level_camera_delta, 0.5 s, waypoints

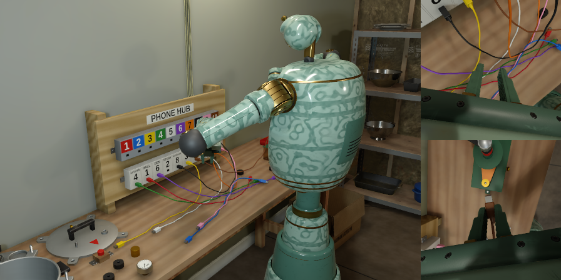R 339 517 1988, 9 96 27, 95 0 -31, 14. L -24 620 1582, -3 86 50, 100 0 5, 26. Base. Camera 818, -1 32 95, 100 2 0

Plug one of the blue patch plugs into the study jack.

R455427608513461499486 L636505544499556499500 B500500500
